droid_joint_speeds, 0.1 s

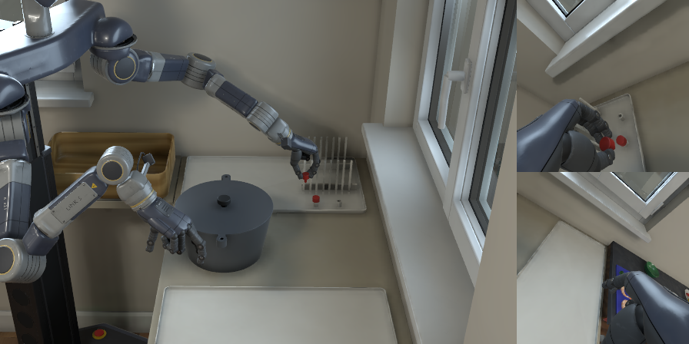R joints 45 49 -54 110 36 -96 20, 503 -197 256, 0 0 -100, 98 17 0, 96, tips 15 -13 123, 24 106 124, 6 106 125, -10 40 66, -21 39 60. L joints 65 69 -96 84 28 -68 77, 556 429 129, 6 6 -100, -70 -71 -8, 13, tips 15 -32 124, 24 -60 125, 6 -60 126, -10 -43 56, -22 -42 51. Torso joints 649. Base. Camera 1192 -1251 1206, -36 78 -51, 90 43 1

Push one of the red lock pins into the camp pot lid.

[-0.01, 0.01, 0.01, 0.00, 0.01, -0.01, 0.00, 0.00, 0.000, 0.000, 0.000, 0.000, 0.000, 0.000, 0.000, 0.000, 0.000, 0.000, 0.000, 0.000, 0.000, 0.000, 0.000, 0.29, 0.10, -0.06, 0.93, 0.00, -0.59, 0.28, 1.00, 0.000, 0.000, 0.000, 0.000, 0.000, 0.000, 0.000, 0.000, 0.000, 0.000, 0.000, 0.000, 0.000, 0.000, 0.000, -0.003, 0.000, 0.000, 0.00]
